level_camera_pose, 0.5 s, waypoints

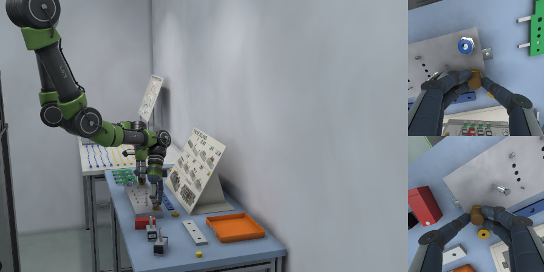R -184 593 1584, 0 100 0, 12 0 99, 16, tips 0 -17 145, 12 17 146, -12 16 146. L -278 592 1891, 0 100 0, 2 0 100, 15, tips 0 16 145, 12 -16 147, -12 -16 147. Base. Camera 1453, 0 21 98, 100 0 0
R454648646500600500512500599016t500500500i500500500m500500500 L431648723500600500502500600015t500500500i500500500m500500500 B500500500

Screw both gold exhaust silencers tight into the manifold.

R454648646500600500412500547027t500493500i500505500m500505500 L431648723500600500525500597000t500474485i500524489m500522490
